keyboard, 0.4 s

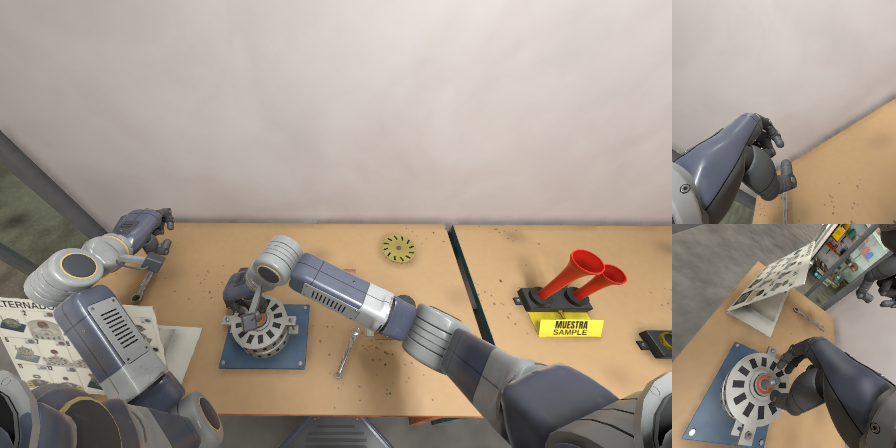R -198 614 256, 7 100 -1, -98 7 19, 33, tips 15 23 125, 24 71 126, 6 72 125, -10 40 66, -22 39 60. L -387 500 382, -1 91 40, 0 40 -92, 10, tips 17 -29 106, 18 -65 108, 6 -43 74, -10 -40 66, -21 -39 59. Base. Head 0 50. Camera 810, 0 77 64, 100 0 0

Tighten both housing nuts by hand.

R> a1 r5 x1 L> x1
